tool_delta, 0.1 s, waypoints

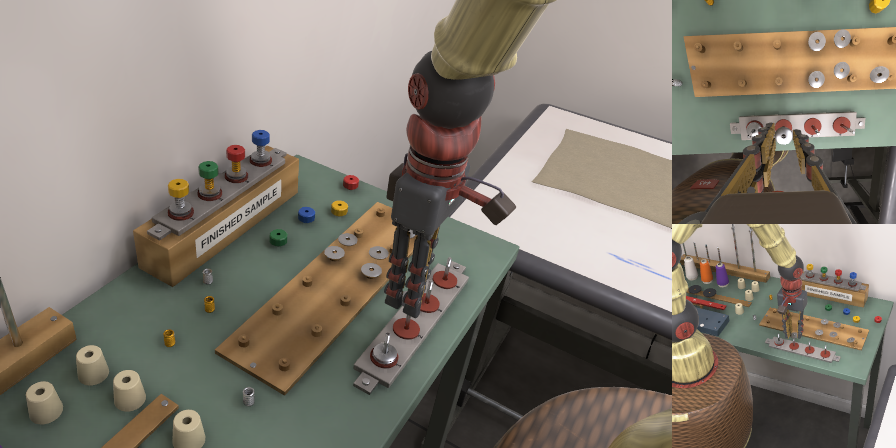R 135 542 586, 0 100 1, 54 -1 84, 28. Camera 623, 4 60 80, 100 -7 0

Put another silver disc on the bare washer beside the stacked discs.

R497500501500500500495
